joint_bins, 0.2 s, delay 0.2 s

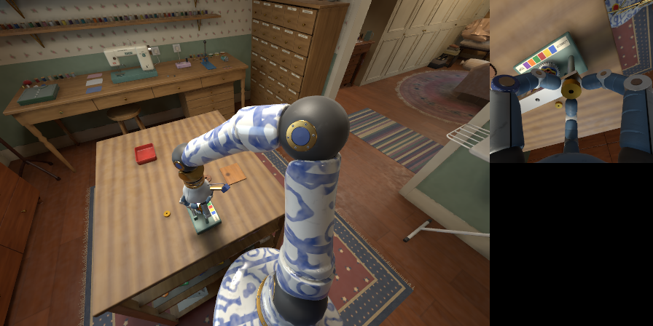R joints 23 22 60 119 -25 52 -83, 391 176 136, 0 0 -100, -70 72 0, 31, tips 0 -24 132, 20 12 133, -21 12 132. Torso joints 510. Base. Camera 18 129 720, 67 -19 -72, -28 -96 0

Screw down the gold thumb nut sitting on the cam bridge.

139 143 148 128 108 138 64 40 128 130 128 126 127 128 130 127 128 127 128 128 128
